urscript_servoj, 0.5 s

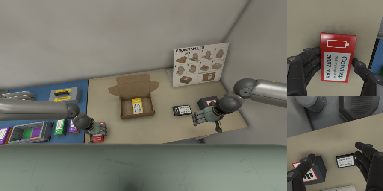R joints 80 74 -112 125 -64 -20 46, 333 -349 153, 0 1 -100, -1 100 1, 92, tips 0 -56 145, 23 54 147, 0 54 147, -23 54 147. L joints 64 59 -122 113 -41 -31 50, 297 301 19, 1 0 -100, -11 99 0, 70, tips 0 47 145, 23 -40 147, 0 -41 147, -23 -41 147. Torso joints 904. Base. Head 0 60. Camera 121 0 814, 50 0 -87, 0 -100 0
servoj([1.3894, 1.2992, -1.9592, 2.1861, -1.1165, -0.3482, 0.8043]) # right
rq_move(69) # right
set_thumb([0.000, -0.056, 0.145]) # right
set_index([0.023, 0.054, 0.147]) # right
set_middle([0.000, 0.054, 0.147]) # right
set_ring([-0.023, 0.054, 0.147]) # right
servoj([1.1237, 1.0252, -2.1353, 1.9743, -0.7120, -0.5490, 0.8804]) # left
rq_move(113) # left
set_thumb([0.000, 0.047, 0.145]) # left
set_index([0.023, -0.040, 0.147]) # left
set_middle([0.000, -0.041, 0.147]) # left
set_ring([-0.023, -0.041, 0.147]) # left
set_torso([0.904])
set_base([0.000, 0.000, 0.0000])
set_head([0.0011, 1.0463])

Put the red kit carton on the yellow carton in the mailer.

rq_move(68) # right
servoj([1.1841, 1.0844, -2.1084, 2.0766, -0.8136, -0.5544, 0.9349]) # left
rq_move(149) # left
set_thumb([0.000, 0.038, 0.144]) # left
set_index([0.023, -0.032, 0.146]) # left
set_middle([0.000, -0.035, 0.146]) # left
set_ring([-0.023, -0.033, 0.146]) # left
